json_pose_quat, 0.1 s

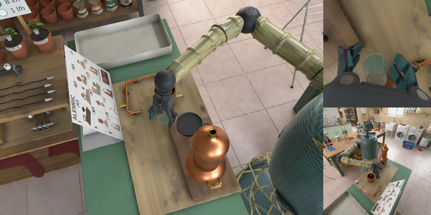R 646 243 834, -5 22 -97, 97 23 0, 85. Camera 197 649 1903, 39 -36 -85, -75 -66 -6
{"arm": {"position": [0.646, 0.243, 0.834], "rotation": [0.090, -0.616, -0.779, -0.072], "gripper": 0.085}}

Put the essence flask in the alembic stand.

{"arm": {"gripper": 0.045}}
